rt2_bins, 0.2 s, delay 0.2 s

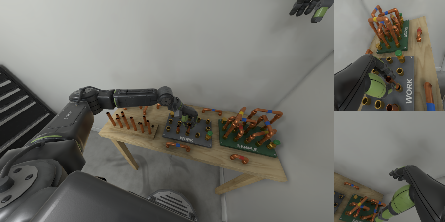R 552 -182 522, 0 0 -100, 100 -4 0, 96, tips 15 -12 123, 21 106 124, 4 106 125, -13 107 122, -28 104 102. L 451 21 79, -15 -15 -98, -56 83 -4, 6, tips 15 -35 124, 24 -55 126, 5 -58 125, -10 -42 56, -22 -42 51. Base. Camera 99 25 560, 64 22 -74, 32 -95 0

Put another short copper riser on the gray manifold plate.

0 128 128 128 128 128 128 0 128 128 128 128 128 128 128 128 128 128 128 128 128 128 128 128 129 125 128 128 128 255 128 128 128 128 128 128 128 128 128 128 128 128 128 128 128 128 128 128
